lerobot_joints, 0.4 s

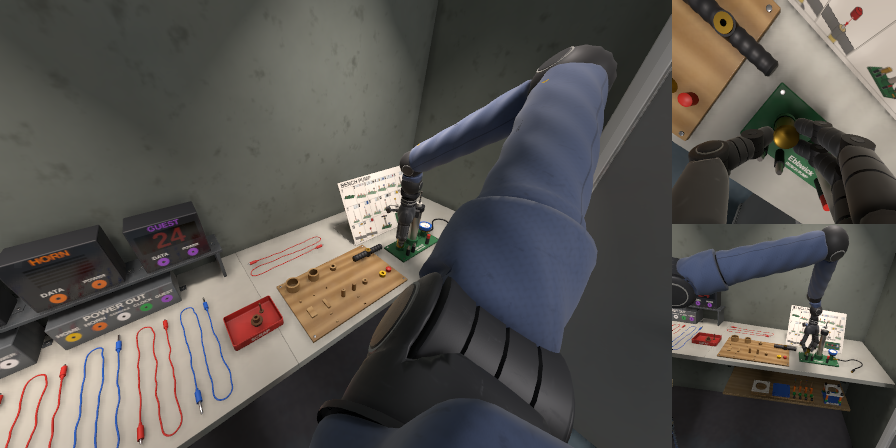R joints 21 116 -63 96 -47 18 160, 313 -953 60, 0 -1 -100, 27 -96 1, 24, tips 0 -24 176, 15 23 178, -15 23 178. Torso joints 655. Base. Head -57 33. Camera 100 -86 700, 45 -70 -55, -84 -54 0
{"j1.pos": 20.9, "j2.pos": 115.7, "j3.pos": -63.2, "j4.pos": 96.5, "j5.pos": -47.5, "j6.pos": 18.4, "j7.pos": 159.9, "grip.pos": 16, "thumb_x.pos": 0.0, "thumb_y.pos": -23.7, "thumb_z.pos": 176.0, "index_x.pos": 15.2, "index_y.pos": 22.6, "index_z.pos": 178.0, "middle_x.pos": -15.2, "middle_y.pos": 23.0, "middle_z.pos": 178.0, "t1.pos": 654.6, "forward.pos": 0.0, "left.pos": 0.0, "turn_left.pos": 0.0, "pan.pos": -57.4, "tilt.pos": 33.2}

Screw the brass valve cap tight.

{"j1.pos": 15.8, "j2.pos": 117.4, "j3.pos": -62.0, "j4.pos": 96.8, "j5.pos": -42.9, "j6.pos": 20.4, "j7.pos": 131.0, "grip.pos": 21, "thumb_x.pos": 0.0, "thumb_y.pos": -27.2, "thumb_z.pos": 176.0, "index_x.pos": 15.2, "index_y.pos": 26.8, "index_z.pos": 178.1, "middle_x.pos": -15.2, "middle_y.pos": 26.9, "middle_z.pos": 178.1, "t1.pos": 654.6, "forward.pos": 0.0, "left.pos": 0.0, "turn_left.pos": 0.0, "pan.pos": -57.3, "tilt.pos": 33.2}
